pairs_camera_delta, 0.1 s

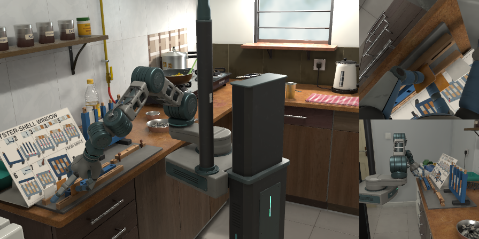R -375 253 1488, -40 77 50, -77 -58 26, 14, tips 0 0 152, 126 0 136, 0 32 157, -127 0 135. Base. Camera 1548, -4 -95 -30

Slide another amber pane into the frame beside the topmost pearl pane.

position x=-1 y=+1 z=+1 rotation rx=-0.1 ry=-0.1 rz=+0.0 grip=+1 thumb thumb_x=+0 thumb_y=+0 thumb_z=+0 index index_x=-1 index_y=+0 index_z=+1 middle middle_x=+0 middle_y=+0 middle_z=-1 | base forward=+0 left=+0 turn_left=+0.0
